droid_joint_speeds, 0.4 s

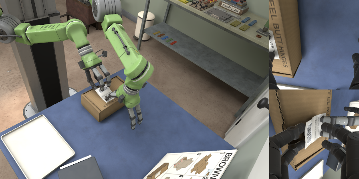R joints -37 -45 81 72 -1 -85 61, 507 -11 98, 70 1 -72, 72 -1 70, 25, tips 19 -21 147, 18 20 146, -18 22 146, -18 -24 148. L joints -19 73 -3 15 40 -113 -124, 642 -12 64, -14 0 -99, 99 0 -14, 126, tips 19 83 141, 18 -83 141, -18 -83 141, -18 83 142. Torso joints 714. Base. Camera 954 -403 700, -41 58 -71, 71 69 16

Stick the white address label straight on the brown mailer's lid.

[-0.04, -0.08, 0.01, 0.06, -0.01, -0.02, 0.04, 0.79, 0.000, 0.000, 0.000, 0.000, 0.000, 0.000, 0.000, 0.000, 0.000, 0.000, 0.003, -0.001, 0.00, -0.04, 0.07, -0.02, 0.01, -0.01, 0.01, 0.00, 0.000, 0.000, 0.000, 0.000, 0.000, 0.000, 0.000, 0.000, 0.000, 0.000, 0.000, 0.000, 0.000, 0.000, 0.000, 0.000]
